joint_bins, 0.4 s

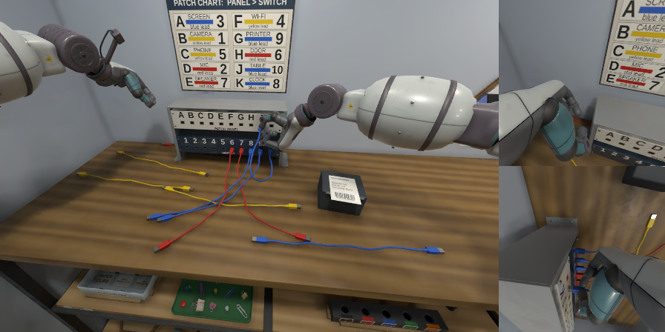R joints 130 49 -94 97 -80 42 -3, 899 -96 172, 64 76 -10, -14 -1 -99, 0, tips 24 40 134, 28 65 136, 9 56 79. L joints 143 49 -102 81 -94 46 -112, 978 256 252, 19 -53 -83, -94 -34 -1, 14, tips 24 -34 133, 26 -82 135, 9 -54 93. Torso joints 290. Base. Head -5 34. Camera 263 -8 458, 83 -7 -56, -9 -100 0

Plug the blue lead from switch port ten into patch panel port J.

128 127 128 127 128 129 128 0 128 129 127 128 128 128 128 128 127 128 128 128 128 128 128 128 30 128 128 128 128 128 128 128 128 128 128 128 128 128 128 128
